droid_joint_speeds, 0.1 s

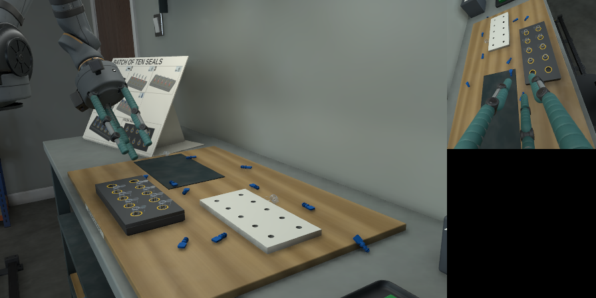R joints 20 -72 31 127 -57 69 -56, 439 -13 89, 16 -66 -74, -88 -44 20, 44. Torso joints 763. Base. Camera 223 -794 278, 47 85 -25, 87 -49 -4

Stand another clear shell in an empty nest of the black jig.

[0.34, 0.16, -0.34, -0.36, 0.67, -0.55, 0.65, 0.66, 0.000, 0.000, 0.000, 0.00]
